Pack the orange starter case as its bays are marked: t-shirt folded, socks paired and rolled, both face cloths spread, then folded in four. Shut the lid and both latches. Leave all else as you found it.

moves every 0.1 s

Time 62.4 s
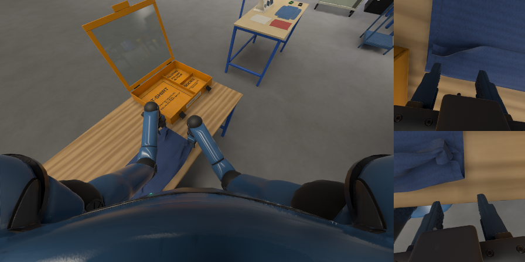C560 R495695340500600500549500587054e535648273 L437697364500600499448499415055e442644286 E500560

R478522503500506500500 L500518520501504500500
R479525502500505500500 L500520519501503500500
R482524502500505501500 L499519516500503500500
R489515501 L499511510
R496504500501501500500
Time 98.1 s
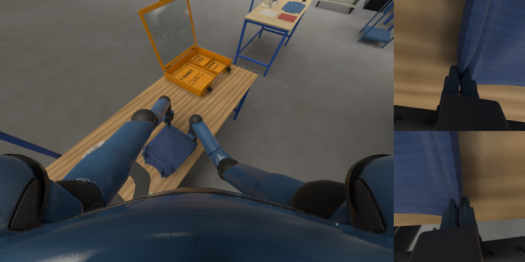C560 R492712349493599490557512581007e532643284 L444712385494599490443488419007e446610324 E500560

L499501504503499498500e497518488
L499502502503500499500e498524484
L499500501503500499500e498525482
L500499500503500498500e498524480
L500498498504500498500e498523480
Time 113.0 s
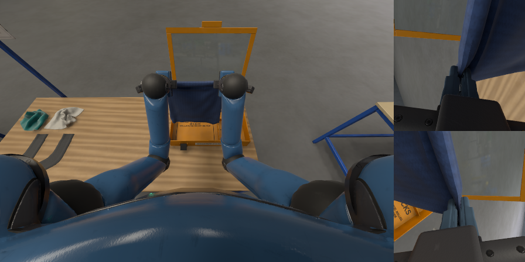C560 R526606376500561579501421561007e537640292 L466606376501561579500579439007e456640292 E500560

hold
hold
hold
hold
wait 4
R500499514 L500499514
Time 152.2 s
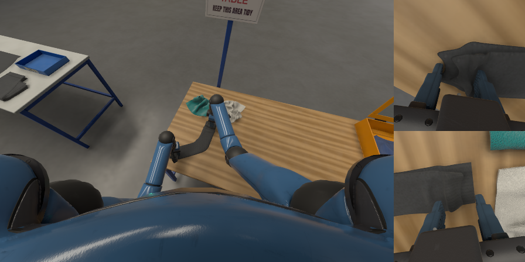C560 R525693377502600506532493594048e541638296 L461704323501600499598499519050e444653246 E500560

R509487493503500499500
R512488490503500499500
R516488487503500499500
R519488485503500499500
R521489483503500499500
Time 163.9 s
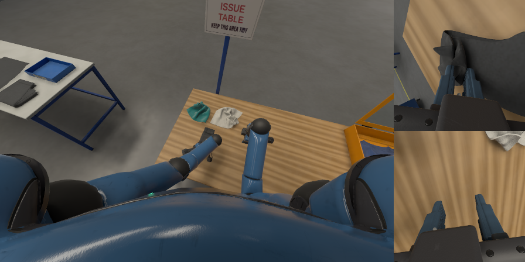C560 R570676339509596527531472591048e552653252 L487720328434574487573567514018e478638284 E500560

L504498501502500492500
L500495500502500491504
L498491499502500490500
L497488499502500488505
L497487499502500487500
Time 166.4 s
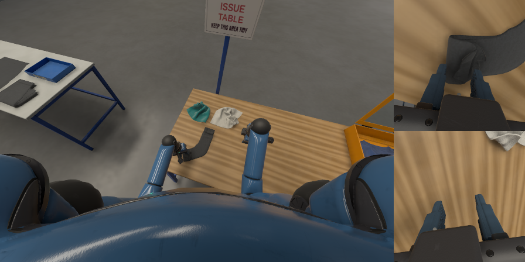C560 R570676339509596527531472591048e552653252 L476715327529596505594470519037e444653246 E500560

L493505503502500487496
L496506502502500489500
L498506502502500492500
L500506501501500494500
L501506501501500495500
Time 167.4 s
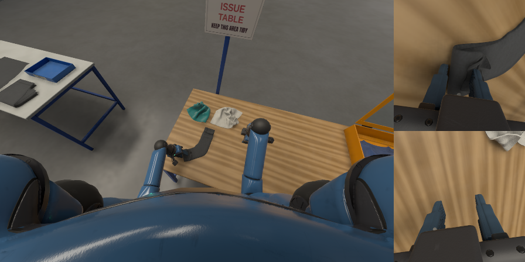C560 R570676339509596527531472591048e553653252 L476722329549587509585450516036e444653245 E500560

L502503500500500500495
L502503500
L502504501500500499489
L503504501
L504505501500500500483
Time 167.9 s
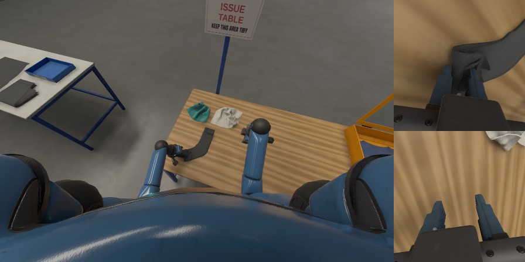C560 R570675340509596527531472591048e553653253 L477723329549587509585450517019e444653246 E500560

L503503501
L502502500500500500497
L502502500500500499491
hold
hold
hold
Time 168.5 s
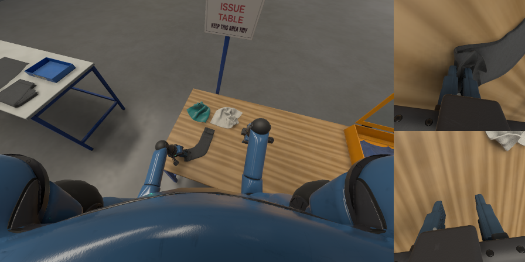C560 R570675340509596527531472591048e553653253 L478723329549586510585450516010e444653246 E500560

hold
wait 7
L500501500500500501496
L500501500499500501495
L501502499499500501495
L501501499
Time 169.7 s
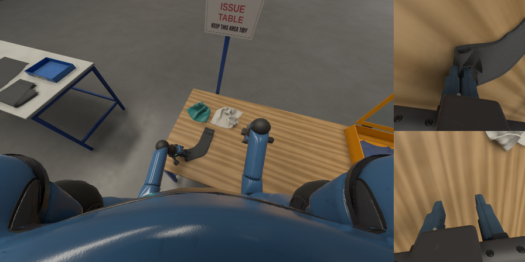C560 R570675340509596527531472591048e553653253 L478723329549587509585450517007e444653247 E500560

L500500499500500503500
L500499500499500506500
L501496500498500509500
L501493500497500512500
L501492500497500513500
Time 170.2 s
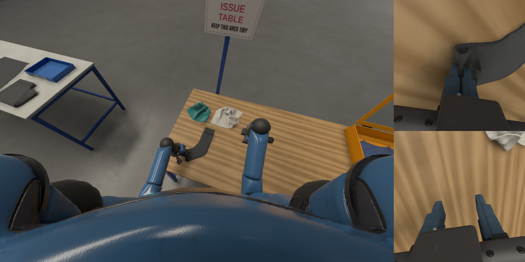C560 R570676339509596527531472591048e553653252 L478721329535593507592464518007e444653247 E500560

L501491500498500513500
L502493500498500513500
L503494501497500512500
L504494501497500512500
L504494501498500512500
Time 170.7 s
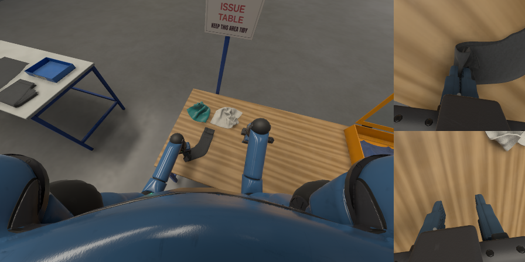C560 R570675339509596527531472591048e553653252 L480717330512599502597487519007e446653252 E500560

L505494501498500513500
L505495500497500513500
L505496501497500513500
L506496501497500513500
L506497501497501513500
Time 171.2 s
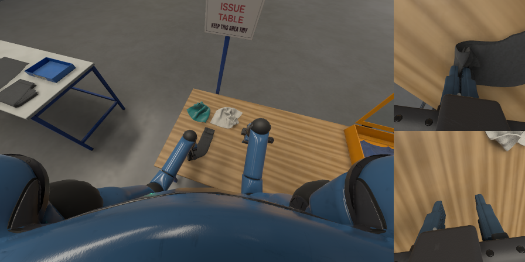C560 R570675339509596527531472591048e553653252 L483715330490599498598510519006e451652261 E500560

L506498501497501512500
L506499501498500512500
L506500501498500512500
L506501501498500512500
L506502501497500512500
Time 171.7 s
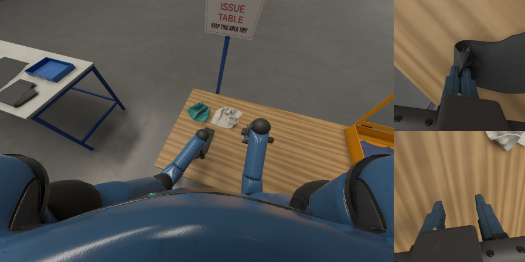C560 R570675339509596527531472591048e553653252 L486715331465593493592536518006e460649269 E500560

L506502501497500512500
L507502501498500511500
L507504502498500511500
L507504502498500511500
L507504501498500511500
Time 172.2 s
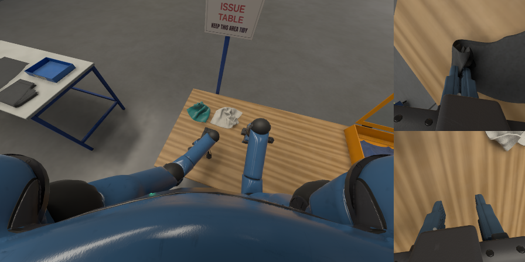C560 R570676339509596527531472591048e553653252 L490717331446583489582556516006e472643279 E500560

L507505501498500510500
L505503501499500506500
hold
L499500499
hold
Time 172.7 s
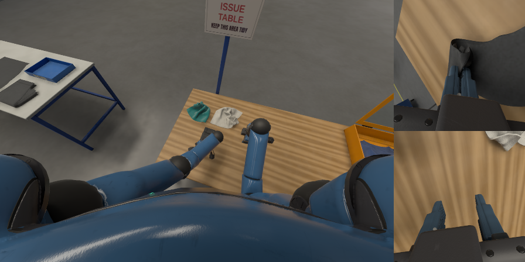C560 R570676339509596527531472591048e552653252 L491718332439579488577562515006e479637285 E500560

hold
L502501500
L504502500
L505502501500500499500
L504501501500500498503
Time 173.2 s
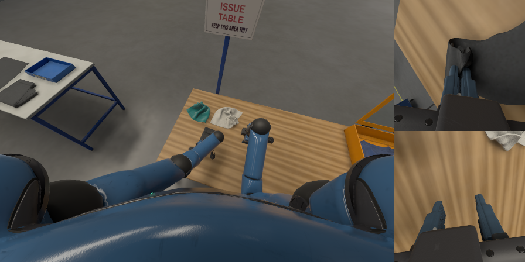C560 R570676339509596527531472591048e552653252 L493719332440579488578561515006e480636286 E500560

L502500500
L501499499501500499512
L501499500501500499500
L501499500500500499513
L504499501500500497500
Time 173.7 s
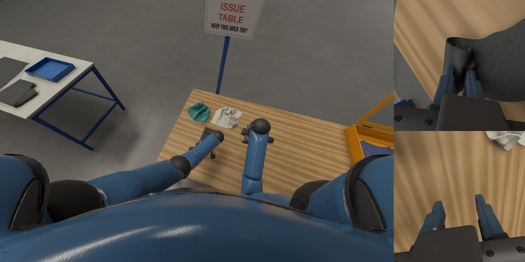C560 R570675340509596527531472591048e553653253 L494718332442581489579559515019e479637286 E500560

L508500501501500496500
L511501502501500495500
L512501502501500494500
L511500502501500493500
L508500502502500493503
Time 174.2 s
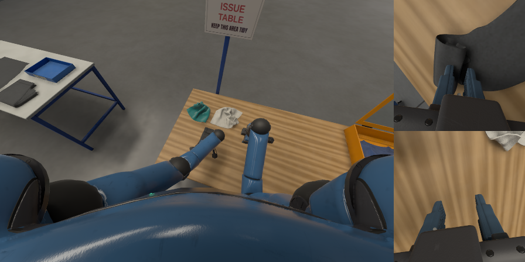C560 R570676339509596527531472591048e553653252 L499719333450586490585551516019e478638284 E500560

L504498501502500492500
L500495500501500492508
L498491499501500492500
L497488499502500492505
L497487499502500491500
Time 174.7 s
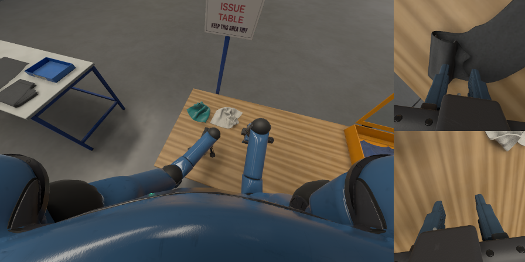C560 R570676339509596527531472591048e553653252 L500715333464593493591536518032e470644278 E500560

L496487499502500491503
L496489499502500491500
L496493499502500490500
L495497499501500490500
L494499499501500490504
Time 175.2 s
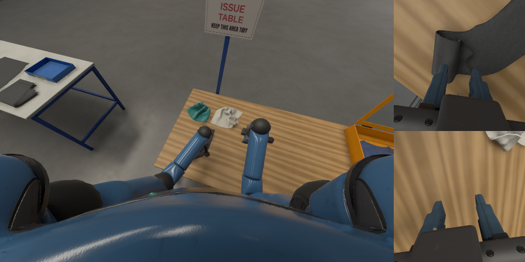C560 R570676339509596527531472591048e553653252 L497710333482598496597518519035e461649270 E500560

L493500499502500490500
L493500498503500489500
L491500498502500489500
L490501498502500489500
L490502498503500488500
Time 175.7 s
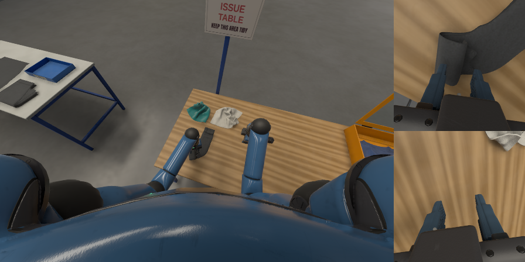C560 R570676339509596527531472591048e553653252 L493710332505600501598495519039e452652262 E500560

L489502498503500488503
L488502498502500488500
L488502498502500488500
L493501498502500493500
L498500499
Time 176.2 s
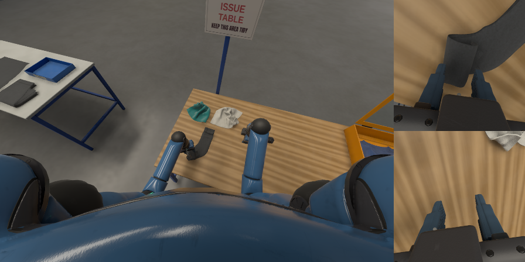C560 R570675340509596527531472591048e553653253 L488711331524597505595476518042e446653253 E500560

L500500500500500500500
hold
hold
hold
hold
R494504499498503501500 L488494500501501505500
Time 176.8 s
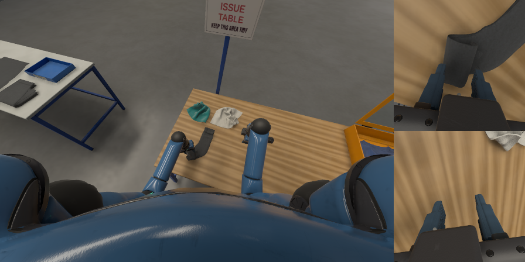C560 R570676339509596527531472591048e553653252 L488711331523597505595476518042e446653253 E500560

R489509499495506503500 L476489501503503510500
R486511499495508504500 L472487500504503511500
R484510499496508504500 L471487500504503511500
R483510499496507503500 L472487500503503510500
R483510499496508503500 L472487500503503509500
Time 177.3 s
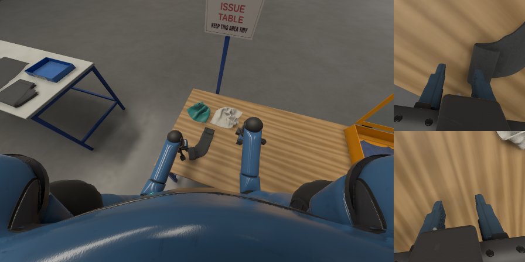C560 R562681339506598518545482587048e552653255 L473705331505599510599493512042e445653249 E500560

R482510498497508503500 L471487500504503509500
R481511498498508503497 L471488500504503508500
R480511498499508502500 L471489500503504507500
R479511498499509501500 L470489500503504506500
R477511497500509500500 L469488499503503505500
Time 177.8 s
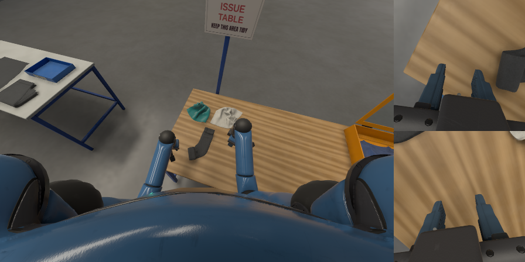C560 R553687338505599513558487581048e551653254 L459699331494598516600506506042e443653244 E500560

R475511498501509500500 L468488499503504505500
R473511497501510499500 L467488500503505505500
R471510497500510499500 L465489499503505504500
R468511496500510499500 L464489499503505504500
R467511496501511498500 L464488499503505504500
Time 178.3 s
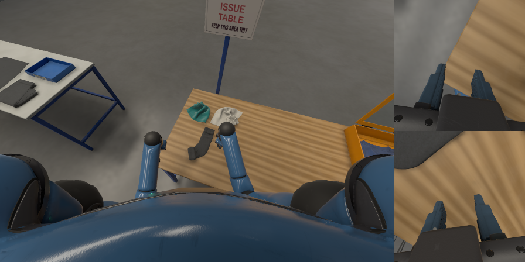C560 R536693336509599512573485567045e550653254 L438692331487596523599514497042e443653239 E500560

R467511496501511497500 L464488498503505503500
R466511497501510497500 L464489498503505503500
R466511496501510498500 L466490499503505503500
R467511496501510498500 L468490499502505502500
R468511497501510497500 L470491499502504502500
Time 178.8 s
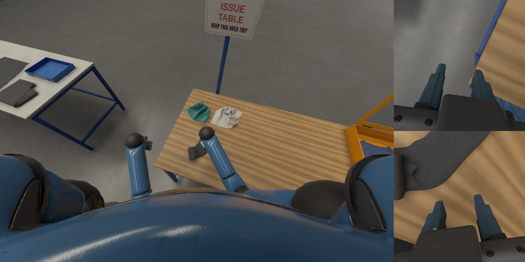C560 R518700334518598512584479551045e545652258 L419686330486594530597519488042e446653238 E500560

R470511497501510497500 L472492499502503502500
R472511497501509497500 L476493498501502501500
R474510497501508498500 L480494498501501501500
R477510497501507498500 L484496498
R480511498501506497500 L485497498
